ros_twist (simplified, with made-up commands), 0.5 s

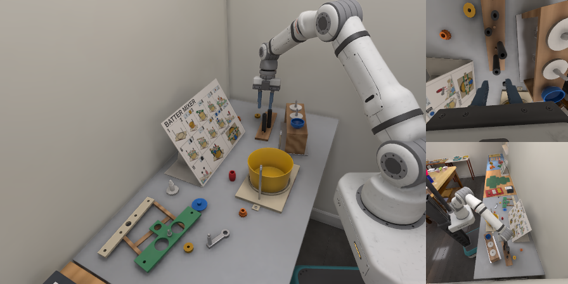R 350 -528 151, 6 24 -97, -97 26 1, 35. Base. Camera 468 514 741, 9 -80 -60, -100 -7 -7

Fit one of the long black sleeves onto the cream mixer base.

twist: {linear: {x: -0.003, y: -0.012, z: -0.025}, angular: {x: 0.02, y: -0.01, z: 0.01}}
gripper: {position: 0.035}
cmd_vel: {linear: {x: 0.000, y: 0.000}, angular: {z: 0.000}}
